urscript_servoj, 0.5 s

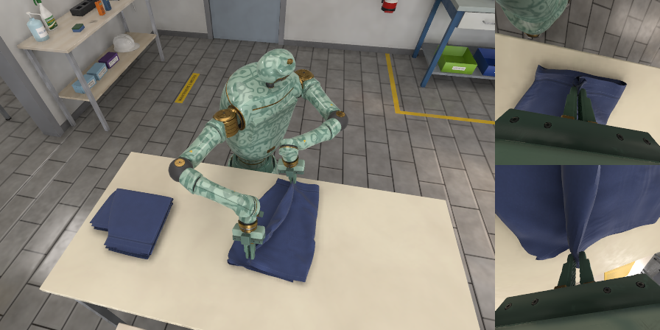R joints 113 75 -102 100 -138 86 -119, 575 -495 67, 37 -26 -89, 80 58 17, 9. L joints 101 -11 -88 89 123 -124 88, 425 -112 55, 14 11 -98, 80 58 17, 4. Torso joints 193. Base. Camera 945 -782 1106, -52 41 -75, 64 77 -3
servoj([1.9638, 1.3030, -1.7745, 1.7423, -2.4110, 1.4951, -2.0712]) # right
rq_move(235) # right
servoj([1.7681, -0.1895, -1.5385, 1.5496, 2.1383, -2.1674, 1.5361]) # left
rq_move(245) # left
set_torso([0.193])
set_base([0.000, 0.000, 0.0000])

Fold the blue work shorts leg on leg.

servoj([1.9495, 1.3267, -1.7748, 1.7580, -2.4107, 1.4686, -2.0596]) # right
rq_move(244) # right
servoj([1.7674, -0.1999, -1.5503, 1.5551, 2.1272, -2.1631, 1.5498]) # left
rq_move(249) # left
set_base([0.000, 0.000, 0.0001])
